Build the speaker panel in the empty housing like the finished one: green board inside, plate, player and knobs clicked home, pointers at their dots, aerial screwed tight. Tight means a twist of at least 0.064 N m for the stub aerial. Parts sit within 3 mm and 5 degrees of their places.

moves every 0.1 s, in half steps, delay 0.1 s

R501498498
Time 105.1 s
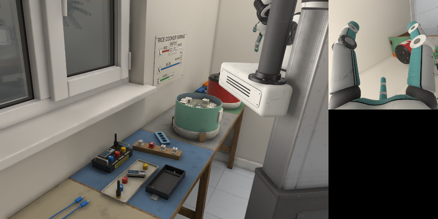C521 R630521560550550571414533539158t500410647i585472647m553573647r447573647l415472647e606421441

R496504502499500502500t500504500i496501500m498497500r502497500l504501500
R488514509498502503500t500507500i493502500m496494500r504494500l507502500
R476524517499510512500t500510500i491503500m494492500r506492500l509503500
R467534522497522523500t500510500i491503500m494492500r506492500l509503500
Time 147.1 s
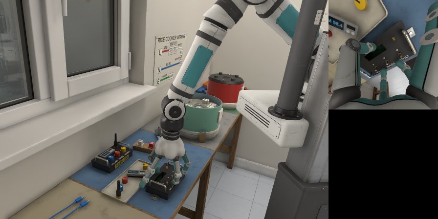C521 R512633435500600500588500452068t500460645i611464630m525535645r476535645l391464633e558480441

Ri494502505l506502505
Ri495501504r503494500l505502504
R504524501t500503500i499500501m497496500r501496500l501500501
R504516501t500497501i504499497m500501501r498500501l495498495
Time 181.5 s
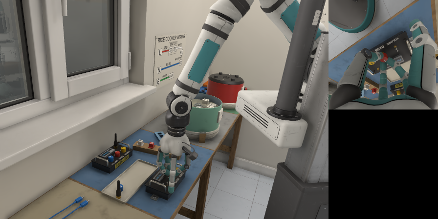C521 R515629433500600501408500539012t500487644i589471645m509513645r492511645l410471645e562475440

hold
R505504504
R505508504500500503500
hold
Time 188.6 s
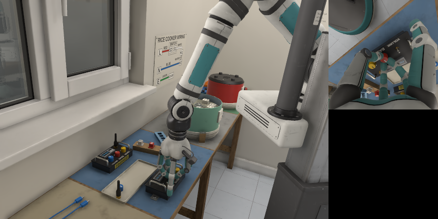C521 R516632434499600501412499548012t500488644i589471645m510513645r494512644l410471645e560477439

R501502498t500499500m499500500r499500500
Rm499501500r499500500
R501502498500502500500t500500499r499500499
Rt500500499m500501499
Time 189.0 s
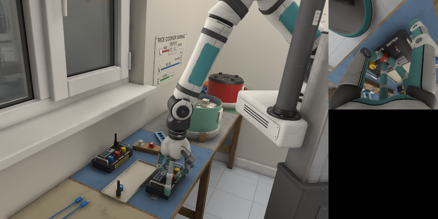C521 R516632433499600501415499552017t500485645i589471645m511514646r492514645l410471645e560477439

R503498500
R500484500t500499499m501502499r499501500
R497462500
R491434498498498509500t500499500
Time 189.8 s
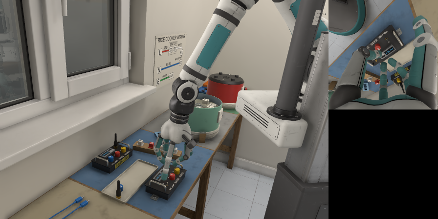C521 R512615432482598498414485550024t500481646i601467639m513517646r489517646l399467639e574464441

R482482496494496549500i509497492r498501500l492497493
R481486495496496550500t500498500i507498494r499500500l495499496
R479488494496494550500r499500500l497499497
R474490495496494550500i503499498
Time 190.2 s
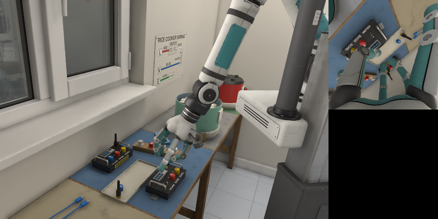C521 R506611431448585493424457548028t500478646i611464631m513518647r487518646l388464630e575463441

R465494493498494547500
R434504486506490535500
R408514478511486519500
R414518480513486490500
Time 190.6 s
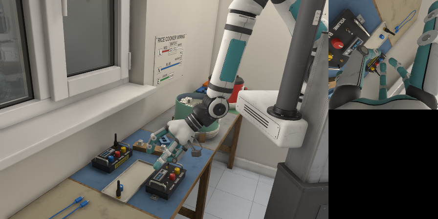C521 R494611428426567489436436542029t500477646i613463629m513518647r487518646l388463629e565472439

R437518486513490464500
R458512492512494453500
R469512494510494452500
R474512495510494452500
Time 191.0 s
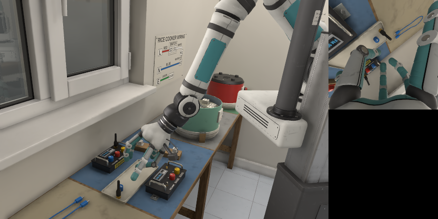C521 R481615425446584491419451532029t500477646i613463629m513518647r487518646l388463629e563474438

R475512496510496452500
R477512494508496451500
R478516495508496451500
R480520497508496458500
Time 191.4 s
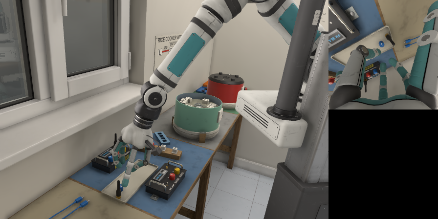C521 R476619424480598497405481526029t500477646i613463629m513518647r487518646l388463629e555484437

R482522496506496467500
R487524497502496481500
R493522499
R500512500500500500500
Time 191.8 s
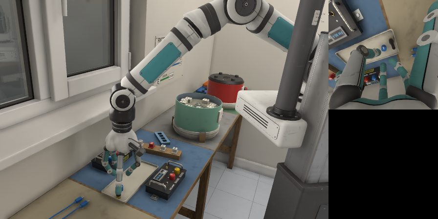C521 R472624423500600500403500523029t500477646i613463629m513518647r487518646l388463629e549495436

hold
R500498500
hold
R502500501
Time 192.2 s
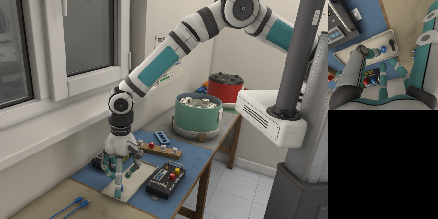C521 R472626423500600500403500523029t500477646i613463629m513518647r487518646l388463629e549496436

R502506501
R502514501
R500526503
R500536503
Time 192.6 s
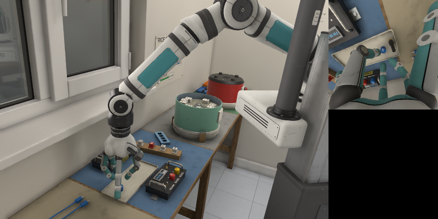C521 R472628423500600500403500523029t500477646i613463629m513518647r487518646l388463629e548498436

R500540503
R502538501
R500526500
R503516500
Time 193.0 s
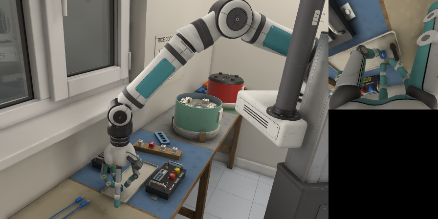C521 R472637423500600500403500523029t500477646i613463629m513518647r487518646l388463629e545504435

hold
hold
R502498501t500501500m499499500r501499500
Rt500504500m497496500r503497500
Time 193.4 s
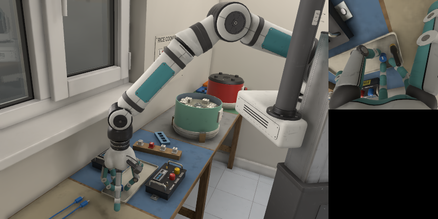C521 R472638423500600500403500523028t500478646i613463629m513518647r487518646l388463629e545504435

hold
Rt500504500m497496500r503496500
Rt500504500m497497499r502496500
Rt500500501m499499499r500499500
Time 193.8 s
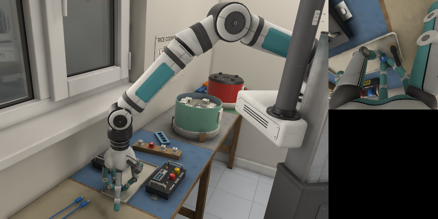C521 R472638423500600500403500523018t500482646i613463629m510514647r490514647l388463629e545504435

Rt500503498i499500501m497496498r502497498l501501502
Rt500508495i496501504m496494496r504495496l505502504
Rt500510494i493502506m495492495r505493495l506502505
R502486501i493502506m495493496l506502505
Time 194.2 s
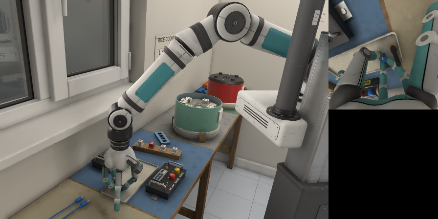C521 R472638423500600500403500523015t500484645i609464632m509512646r491512645l392465633e545504435

R502470501t500508496i494502505l506502505
R503454500i494502505l506502505
R503446500i494502505l506502504
R502462501r505495497l506502504
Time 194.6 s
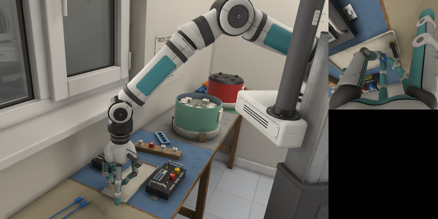C521 R472628423500600500403500523014t500484645i601467639m509512646r491512645l400468639e547498436

Rl507502504
Rl507502504
Rl507502504
R503496500t500510495m495492495r505493496l506502503
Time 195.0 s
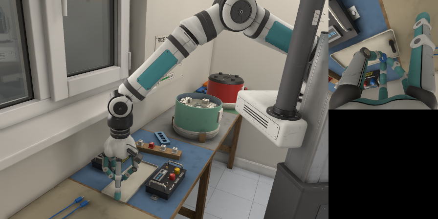C521 R472628423500600500403500523015t500484645i600467640m509512646r491512646l406470643e548498436

R507482501t500512493m494490494r506491494
R512470501500494500500
R517468501500472500500m493490493
R524474501500448500500
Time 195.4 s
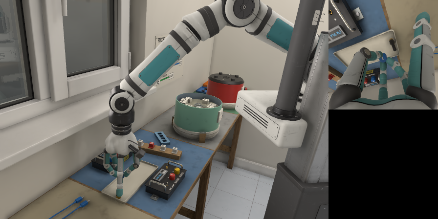C521 R474623423500600500401500514014t500485645i600467640m509512646r491512645l410471645e550493436

R527482501500434500500
R530486501500430500500
R530490501500428500500
R530492501500428500500
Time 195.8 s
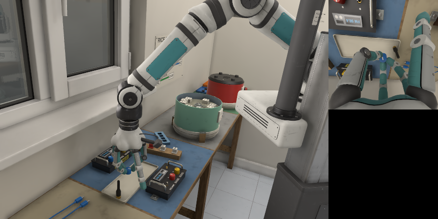C521 R480620424500600500407500463014t500485645i600467640m508512646r491512645l410471645e553487436

R530494501500428500500
R532496502501428498500
R532498502501428498500
R530498501498430499500
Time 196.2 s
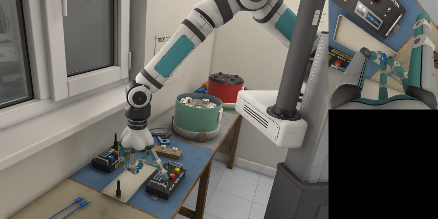C521 R486620424500600501440501420014t500485645i600467640m508512646r491512645l410471645e556483436

R529498502498430499500
R530500504500428500500
R532502502500428500500
R530502501500428500500
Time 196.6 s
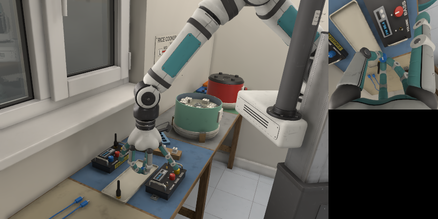C521 R493620424500600500496500400014t500485645i600467640m508512646r491512645l410471645e558480436

R530502501500428500500
R532502502500428500500
R532504502500428500500
R529506502500428500500
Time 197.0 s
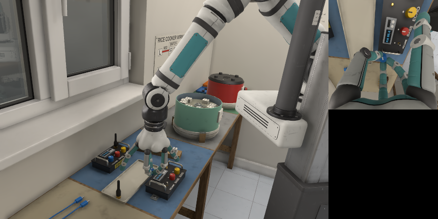C521 R499621424500600500543500409014t500485645i600467640m508512646r491512645l410471645e560478436

R529506502500430500500
R529506502500430500500
R530506501500428500500
R530508501498428499500
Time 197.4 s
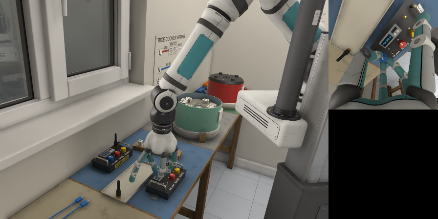C521 R506623424500600500587500450014t500485645i600467640m508512646r491512645l410471645e562476436

R527510501500434497500
R522508502501442496500m494490494r507492494
R517508501502452494500
R514508501502464494500
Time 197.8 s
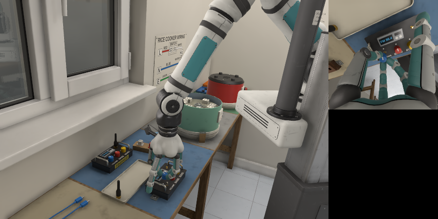C521 R510625425503600501599497485014t500485645i600467640m509512646r491512645l410471645e562476435

R512508501501478496500
R509508502502490497500
hold
R503502500
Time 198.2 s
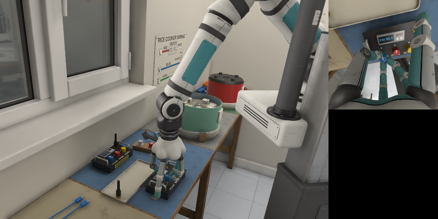C521 R511627425505600503600495496014t500485645i600467640m509512646r492512645l410471645e561478434

hold
R502498501
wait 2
Rt500515491m491488491r508489492
R502500501t500524482i501500499m485480483r513482485l498499499
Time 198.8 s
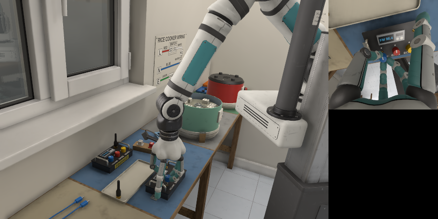C521 R511627425505600503600495496014t500485645i600467640m509512646r492512645l410471645e561478434

R499502502500500497500t500529478m483477479r516478481l499500500
R499506502i499500500
R502510501i496501502l501500501
R502510501i495502503
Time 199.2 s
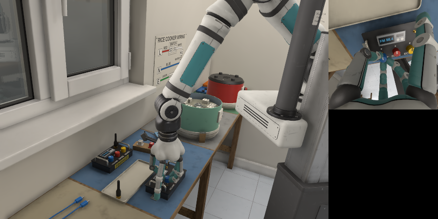C521 R511629425507600503600494496012t500486644i597468641m508512645r492512645l409471645e560479434

R502508501i494502503
R502512501
R502516501t500527479i496501502l500500499
R502498501i496501502m483476479
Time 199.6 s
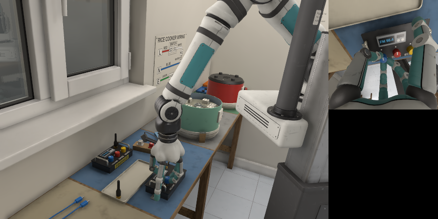C521 R511629425506600503600494496013t500487643i592470644m509512646r492513645l410471645e559480434

Rr515477480l501500500
hold
hold
hold
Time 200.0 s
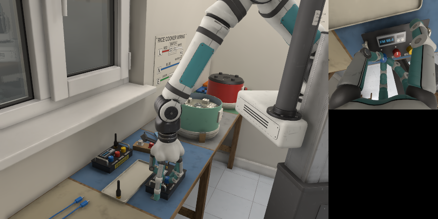C521 R511629425506600503600494496012t500487643i589471645m508512645r492512645l411471645e559479434

hold
R502502501
R500504503499500502500
hold
R500504500
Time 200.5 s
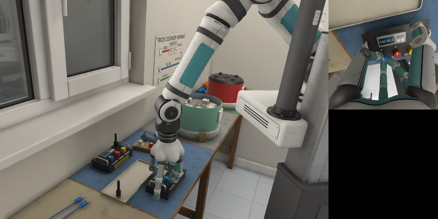C521 R511629425506600503600494496012t500487643i589471645m508512645r492512645l411471645e559479434

hold
R501504498
R502504497
hold
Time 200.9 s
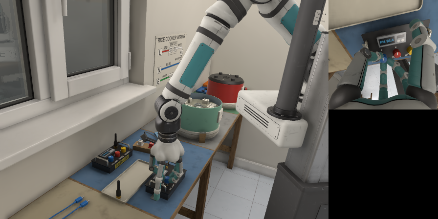C521 R511629425506600503600494496013t500487643i589471645m509512645r492512645l411471645e559480434

R503504500
R504502501
R505498504
hold
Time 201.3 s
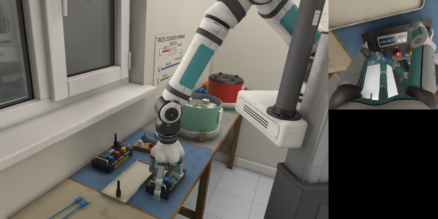C521 R511630425506600503600494496012t500487643i589471645m508512645r492512645l411471645e559480434

R500496503
Rt500527479m484476480r516478481
R499498502
R500500500
